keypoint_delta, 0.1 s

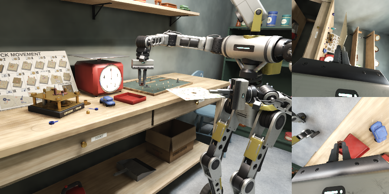R -13 238 1133, 0 100 0, -98 0 -20, 12. L 258 200 787, -100 0 1, 0 -100 0, 1. Base. Camera 370, 1 27 96, 100 -3 0

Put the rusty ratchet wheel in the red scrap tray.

R487511532488499498512499503 L500500500500502501500493501 B500500500
